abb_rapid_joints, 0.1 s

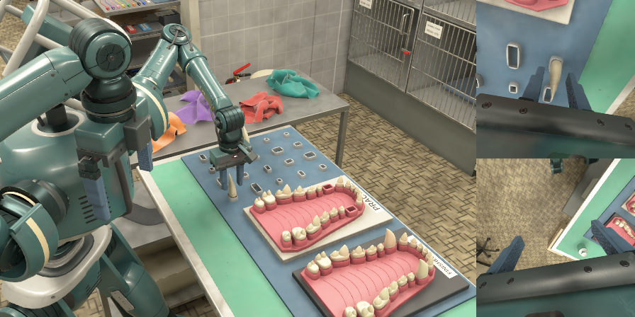R joints 164 38 -116 96 -33 109 -125, 299 -186 477, 0 0 -100, 0 100 0, 110. L joints 38 107 -60 140 -98 66 -5, 240 376 63, 0 1 -100, -69 -73 -1, 36. Torso joints 394. Base. Camera 654 -656 910, -29 77 -57, 94 35 -1
T_ROB_R: MoveAbsJ [163.5,38.3,-115.6,96.4,-32.8,109.1,-125.1], vmax, fine, tool0;
T_ROB_R: g_MoveTo 110.0;
T_ROB_L: MoveAbsJ [37.6,106.7,-59.8,140.0,-98.0,66.5,-4.5], vmax, fine, tool0;
T_ROB_L: g_MoveTo 36.3;
Set_torso [393.9];
Set_base [0.0,0.0,0.0];

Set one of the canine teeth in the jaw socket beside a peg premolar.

T_ROB_L: MoveAbsJ [36.2,105.1,-61.2,139.2,-100.8,65.3,-3.3], vmax, fine, tool0;
Set_base [-0.1,-0.1,0.0];
